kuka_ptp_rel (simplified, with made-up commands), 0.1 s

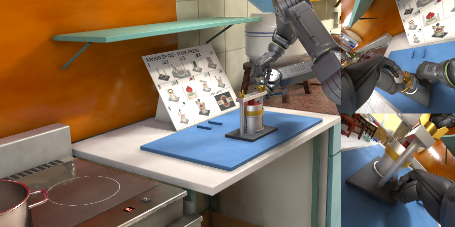R joints 82 43 -95 90 130 -40 -57, 529 -63 41, 0 30 -95, 17 94 30, 0, tips 13 34 103, 20 47 105, 5 46 105, -8 34 56, -18 33 50. L joints 139 -13 -126 84 117 -81 123, 482 -57 200, 0 1 -100, -67 -74 0, 21, tips 12 -22 104, 20 -56 105, 5 -56 105, -8 -34 56, -18 -33 50. Torso joints 703. Base. Camera -406 1464 533, 64 -73 -24, -76 -65 -5

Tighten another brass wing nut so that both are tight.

R: PTP_REL {A1 0.04, A2 -0.02, A3 -0.01, A4 0.02, A5 -0.02, A6 0.01, A7 0.06}
R: GRIP(17.6)
R: SET_thumb({thumb_x 0.3, thumb_y -0.5, thumb_z 0.9})
L: PTP_REL {A1 -0.67, A2 2.55, A3 1.78, A4 3.39, A5 -4.63, A6 1.89, A7 -1.99}
L: GRIP(21.3)
